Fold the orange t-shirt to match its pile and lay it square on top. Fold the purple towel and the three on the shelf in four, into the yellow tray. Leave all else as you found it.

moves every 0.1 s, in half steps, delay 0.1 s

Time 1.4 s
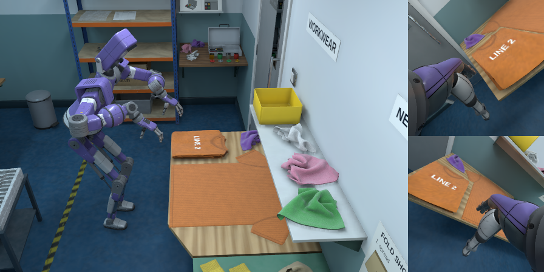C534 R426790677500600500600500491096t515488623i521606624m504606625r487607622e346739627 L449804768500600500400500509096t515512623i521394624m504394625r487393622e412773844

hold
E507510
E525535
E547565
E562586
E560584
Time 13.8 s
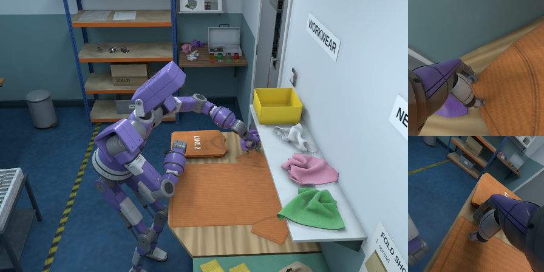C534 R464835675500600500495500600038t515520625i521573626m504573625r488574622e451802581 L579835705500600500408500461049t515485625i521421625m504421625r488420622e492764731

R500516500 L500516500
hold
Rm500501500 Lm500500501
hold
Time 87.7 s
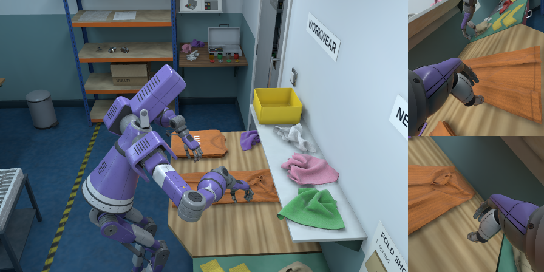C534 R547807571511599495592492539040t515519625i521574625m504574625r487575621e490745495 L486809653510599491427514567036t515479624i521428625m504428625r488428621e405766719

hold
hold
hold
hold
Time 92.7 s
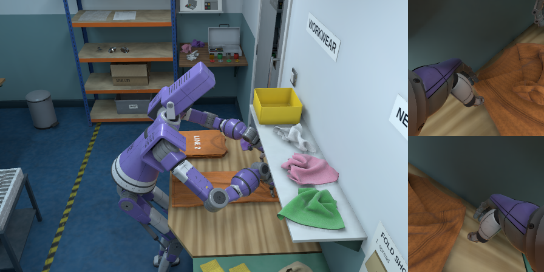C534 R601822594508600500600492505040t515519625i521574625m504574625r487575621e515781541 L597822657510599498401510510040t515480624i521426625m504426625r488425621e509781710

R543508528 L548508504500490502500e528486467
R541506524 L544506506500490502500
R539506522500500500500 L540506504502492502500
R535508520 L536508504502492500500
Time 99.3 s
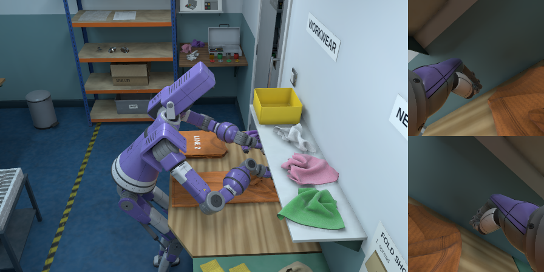C534 R602809604547588503588453504000t514548621i523552626m503546623r487550621e511787542 L599809658547588502412547495000t514454622i523449626m503451625r488450622e504786712

Rt498495501i501499500m499505503r500501500 L502502498t501503500i501501500m499498501r500499500
R508508502500500506500t498487501i501506501m499511503r500507501 L510508498500498506500t500510501i501495501m499492502r499493501
R518516505499502512500t497475503i502516503m498519504r500515501 L518516499499496512500t500521502i501484502m499484502r500485501
R526522507499502518500t498470502i500524502m498526503r500519500 L524522499499492516500t500525501i500479500m499477501r500477501
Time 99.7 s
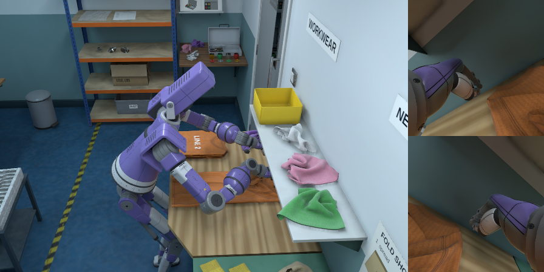C534 R603810604545589502589455504000t514542621i524553627m503553625r487555622e512787543 L600810658544590502410544494000t514460622i524446627m502445626r487445622e504786711

R528526507499502522500t500480501i499520500m500515500r501513499 L528528499497490520500i500482499m501483499r501483499
R530530505499504524500t501491500i499513499m501511499r500510499 L532532500497488524500t501509500i498490499m500490499r500490499e536484464
R532532508499504526500i498508498r500506500 L534532500497488526500m502497499r500497499
R534534508499504528500t501500501i499501498m501503499 L534532500497486530500t501501501i498499500
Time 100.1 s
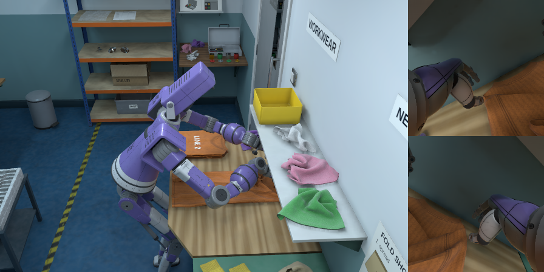C534 R608816605532595501595468503041t513518623i524574628m502572626r488571621e517784549 L605816658532595503406532488040t514481623i523426626m502426626r488426622e510784704

R532534508501504530500t501501501i498498498 L530534499495486530500
R528534505501504528500 L526532499495488526500t501499501i499501499
R524532505499504522500m501500500 L522532501495490522500
R520528503499504518500t501501500 L520528501495490518500t500499500
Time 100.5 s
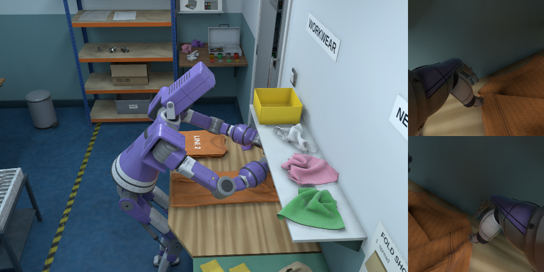C534 R614824607509600500600491500042t514518624i522575626m503575625r487575622e524780560 L611824658509600502403510477041t515481624i521426626m504425626r487425622e518780694

R516524503499504514500t501501501i499499500m501499500 L516526501497492514500
R514522503501502512500 L514524501497492512500
R512520503502502510500 L512520501498494510500
R510516500500502508500 L508514500498494508500
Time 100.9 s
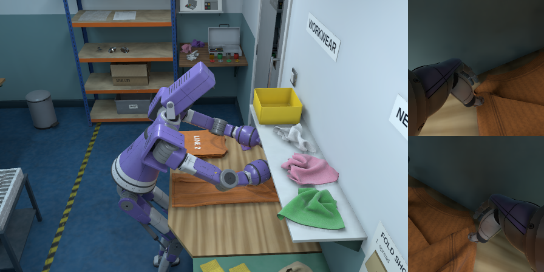C534 R617829608499600500600501498040t515519625i521575626m504574625r487575622e528776569 L614829658499600499404499471040t515481624i521426625m504425626r487425622e522777685

R506510500500502506500 L504510500498496506500
R502506500
L500502500
hold
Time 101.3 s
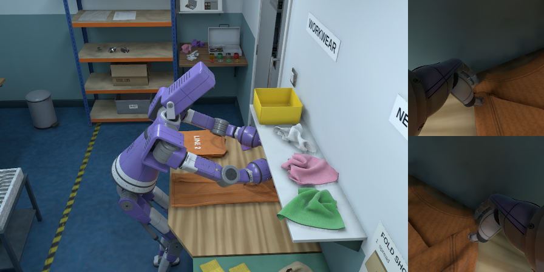C534 R618831608495600501600505496040t515519625i521574626m504574625r487575622e529774573 L615831658495600498405495469040t515481624i521426625m504425626r487425622e524775681

hold
R500506500 L500508502
R500512500 L502514502
R502518500 L502518500
R502520498 L502518498
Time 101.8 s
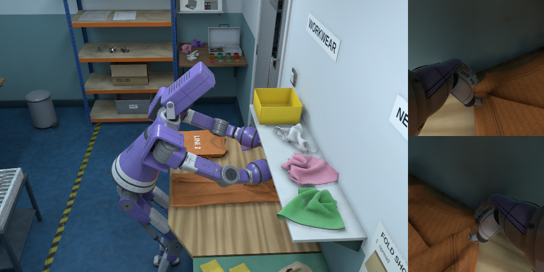C534 R618832608495600501600505496040t515519625i521574626m504574625r487575622e529774574 L615832658495600498405495469040t515481624i521426625m504425626r487425622e524775680

R500518500 L500518498
R500516500 L500516500
hold
Li500499500
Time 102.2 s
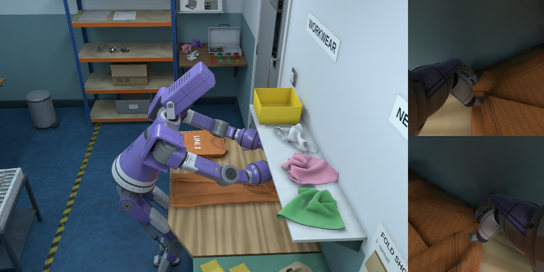C534 R618836608495600501600505497040t515519625i521574626m504574625r487575622e529775576 L615836658496600498405495469040t515481624i521427625m504425626r487425622e524775679

hold
Ri501500500
Rt501504500i501496500m500497500r500497500 Lt501497500i500502500m500504499r500503500
Rt501506500i500493500m500495500r500495500 Lt501495500i500504500m500506499r500505500
R498504500m500495500r500495500 L498506500m500505500r500505500
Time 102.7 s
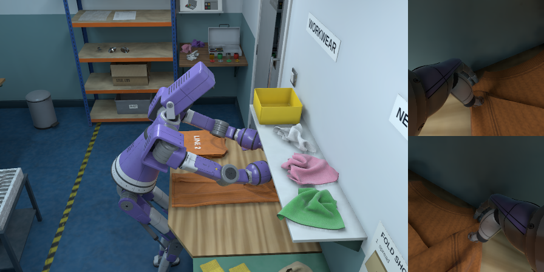C534 R618836608496600501600504497037t515520625i521572626m504573625r487573622e529775576 L615836658496600498405495469038t515480624i521427625m504427625r487426622e524775678

Rt500506500i500493500m500495500r500495500 L498506500502500500500t500496500i500504500m500504500r500505500
R498504500498500498500t500506500i500493500m500495500r500495500 Lt500496500i500504500m500504500r500505500
Rt500506500i500493500m500495500r500495500 L498506502500500498500t500495500i500504500m500505500r500505500
R498506500500500498500t500507499i500492499m500495499r500495500 L498506502500500498500i500504500m500504500r500505500
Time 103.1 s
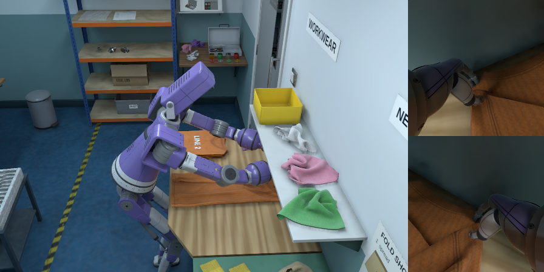C534 R618836608497600500600503497025t515525625i521564626m504566626r487567622e529775575 L615836657496600499405496470030t514478624i521432625m504433625r487433622e524776678

Rt500508499i500492499m500495500r500495500 L498506502t501494500i500504500m500505500r500505500
R500506498500500498500i500493499m500495500r500495500 L498506502502500498500t500494500i500504500m500505500r500505500
Rt501502499i500494500m500495500r500495500 Lt500494500i500505500m500505500r500505500
R500506498i500495500m500495500r500495500 Lt500493499i500505500m500505500r500506500
